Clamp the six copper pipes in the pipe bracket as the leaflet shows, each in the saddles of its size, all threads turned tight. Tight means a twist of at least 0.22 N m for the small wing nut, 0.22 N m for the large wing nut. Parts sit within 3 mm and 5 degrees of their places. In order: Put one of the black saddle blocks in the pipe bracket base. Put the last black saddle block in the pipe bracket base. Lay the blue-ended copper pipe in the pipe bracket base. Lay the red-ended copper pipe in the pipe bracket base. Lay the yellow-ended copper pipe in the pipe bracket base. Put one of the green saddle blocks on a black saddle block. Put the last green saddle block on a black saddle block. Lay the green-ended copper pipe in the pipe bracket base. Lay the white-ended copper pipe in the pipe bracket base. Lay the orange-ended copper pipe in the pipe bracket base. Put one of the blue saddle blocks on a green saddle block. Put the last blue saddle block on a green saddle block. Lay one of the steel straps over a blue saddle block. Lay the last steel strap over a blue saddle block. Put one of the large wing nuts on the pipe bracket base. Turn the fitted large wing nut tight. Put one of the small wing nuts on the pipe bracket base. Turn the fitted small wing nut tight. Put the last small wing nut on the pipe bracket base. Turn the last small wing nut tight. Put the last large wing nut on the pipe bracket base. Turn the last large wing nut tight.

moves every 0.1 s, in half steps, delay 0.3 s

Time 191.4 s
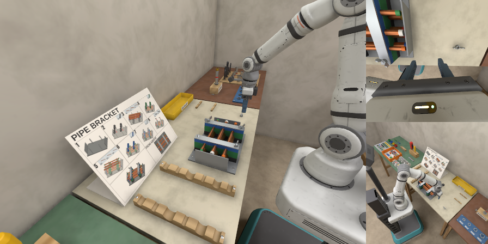C533 R577609445500600499535501594057e612491382

R529558581500506500500
R522544563500506500500
R514530540
R507514520
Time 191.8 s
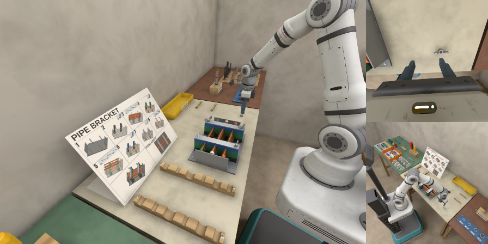C533 R583621464500600500541500591063e609499401

hold
hold
hold
hold
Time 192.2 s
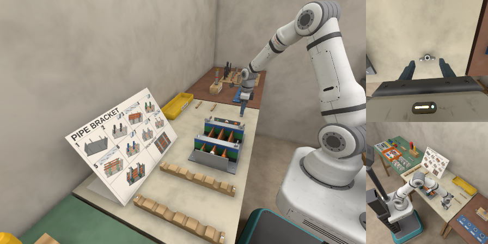C533 R587628474500600499543501590063e609505410

hold
R498510499
R496522500
R496532500
R497532501
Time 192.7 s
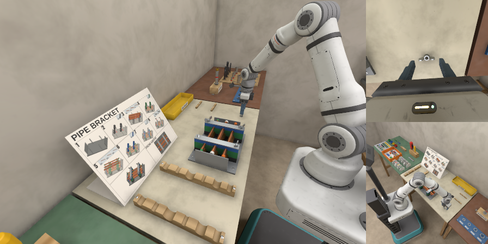C533 R587628474500600500543500590063e609505410

R501524498
R500516500
hold
hold
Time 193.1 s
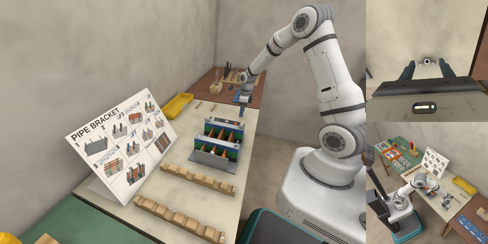C533 R586634474500600499543500590063e607507413

hold
R500500500502500501460
R500500500502500501460
R500500500500500500460
R500500500500500500460
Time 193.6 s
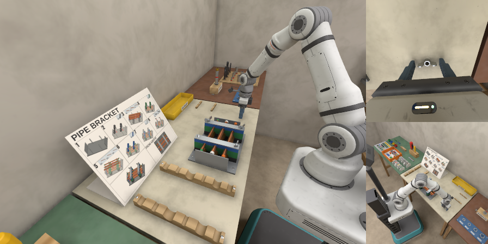C533 R586636474500600500543500590063e607508414

R500500500500500500460
R500500500500500500490
R500500500500500500490
R502500501500500500490
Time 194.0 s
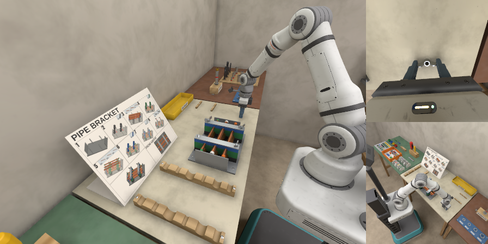C533 R586636474500600500543500590047e607508414

hold
hold
hold
hold
hold
